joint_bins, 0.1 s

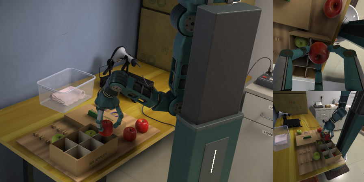R joints -71 -7 127 -38 -101 -125, 231 227 880, 1 0 -100, -100 -3 -1, 55, tips 0 -36 152, 32 19 152, -30 17 152. Torso joints 712. Base. Camera -961 928 1714, 74 -52 -44, -54 -84 9

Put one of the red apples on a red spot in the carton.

127 128 127 128 129 128 70 128 128 128 128 128 128 128 128 128 128 128 128 128
